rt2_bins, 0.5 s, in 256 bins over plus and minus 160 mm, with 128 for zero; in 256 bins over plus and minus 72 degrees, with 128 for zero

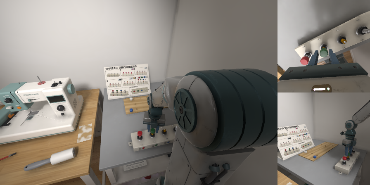R 360 -46 97, 0 0 -100, -38 -92 0, 36. Base. Camera 9 128 633, 79 -20 -57, -25 -97 0

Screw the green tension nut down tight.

0 128 128 128 128 128 108 255 128 128 128
